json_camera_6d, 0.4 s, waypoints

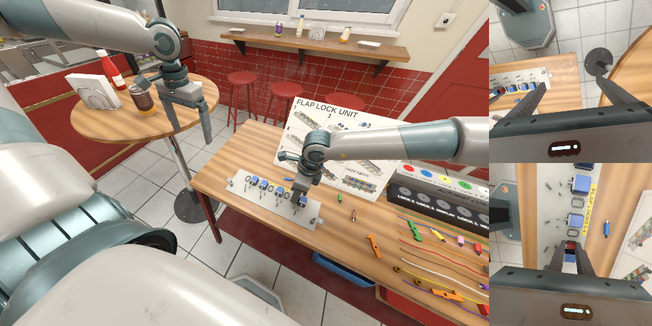R 194 129 621, 1 67 75, 48 -66 58, 25. L -178 -100 554, 0 67 74, -88 -35 32, 128. Base. Camera 576, 0 -67 -74
{"right": {"position": [0.194, 0.129, 0.621], "rotation": [-0.877, -0.354, 0.325, 0.480, -0.656, 0.582], "gripper": 0.025}, "left": {"position": [-0.178, -0.100, 0.554], "rotation": [-0.477, 0.654, -0.587, -0.879, -0.354, 0.319], "gripper": 0.128}, "base": [0.000, 0.000, 0.000]}

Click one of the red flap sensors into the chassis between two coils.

{"right": {"position": [0.195, 0.141, 0.635], "rotation": [-0.881, -0.351, 0.317, 0.473, -0.656, 0.588], "gripper": 0.000}, "left": {"position": [-0.178, -0.101, 0.556], "rotation": [-0.477, 0.654, -0.588, -0.879, -0.354, 0.319], "gripper": 0.128}, "base": [0.000, 0.000, 0.001]}
